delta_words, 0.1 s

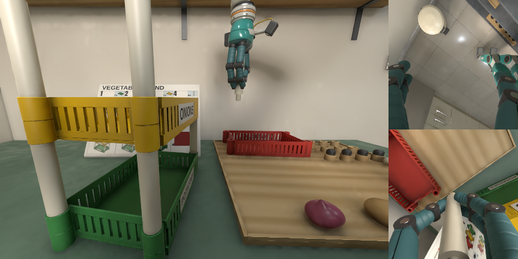R 126 -41 426, 2 100 0, -59 1 -81, 11, tips 0 -17 145, 12 9 146, -12 12 146. L -497 -47 -297, 0 100 0, 81 0 59, 126, tips 0 75 145, 12 -74 147, -12 -74 147. Base. Head -36 12. Camera 1069, 0 21 98, 100 0 0

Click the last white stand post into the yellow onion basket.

R left 60 up 16 near 13 ccw 1 close 11t500518492i500487494m500485493 L right 0 tipaway 0 B500500500
